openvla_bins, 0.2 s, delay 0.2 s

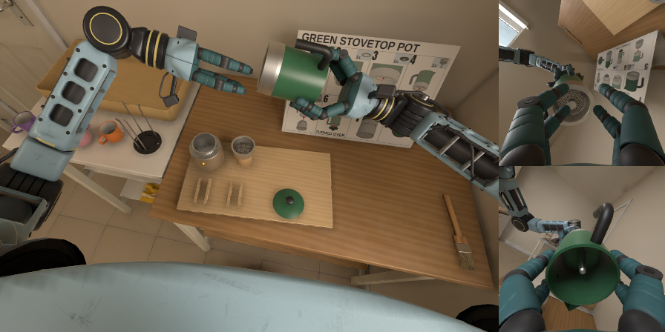R 108 -161 455, -95 -27 -12, 28 -95 -11, 73, tips 20 -44 131, 19 45 131, -19 46 131, -19 -44 131. L -20 -170 464, 93 21 30, -18 -45 88, 41, tips 19 31 134, 19 -26 133, -19 -25 133, -19 26 133. Base. Head 8 62. Camera 674, 0 -47 -88

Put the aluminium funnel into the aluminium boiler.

137 120 116 191 173 124 133 128 128 128 128 128 128 128 128 128 128 128 128 128 135 143 75 103 98 205 128 127 128 128 128 128 128 128 128 128 127 128 128 128 128 128 128
